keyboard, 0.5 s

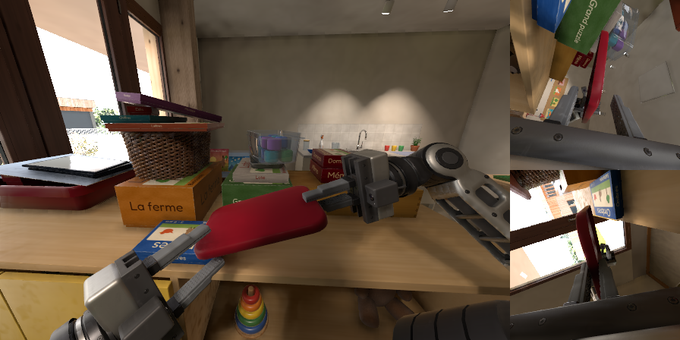R 98 132 265, -95 30 -6, 30 95 -1, 13. L -71 184 214, 63 -19 75, -29 -96 0, 50. Camera 294, 0 27 96, 100 0 0

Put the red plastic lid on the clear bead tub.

R> d1 r18 w9 e2 j1 x4 L> a71 f17 s39 q1 j2
